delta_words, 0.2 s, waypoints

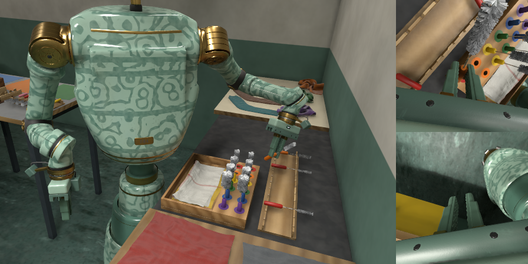R -352 600 671, 2 99 -13, -18 13 97, 15. L 300 519 928, -29 90 -34, -90 -37 -22, 13. Base. Camera 646, 2 43 90, 100 -5 0

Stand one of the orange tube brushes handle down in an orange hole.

R right 0 L left 12 away 1 tipnear 6 cw 4 tipright 2 close 3 B500500500
